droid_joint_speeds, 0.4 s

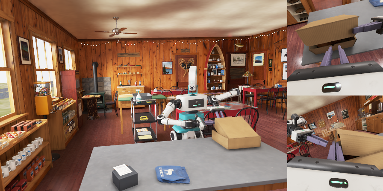R joints 56 49 -63 92 -23 43 -62, 529 -44 165, 17 99 0, 88 -15 -44, 2. L joints 118 38 -107 135 -125 70 93, 479 72 152, 73 -20 -66, -26 -97 0, 25. Torso joints 253. Base. Camera 1983 -1166 672, -95 28 -13, 29 96 -4

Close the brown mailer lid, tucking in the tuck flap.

[0.02, -0.01, 0.00, -0.03, 0.00, 0.01, 0.01, 1.00, 0.31, 0.04, 0.21, -0.35, 0.74, -0.01, -0.51, 0.41, -0.001, 0.000, 0.000, 0.000]
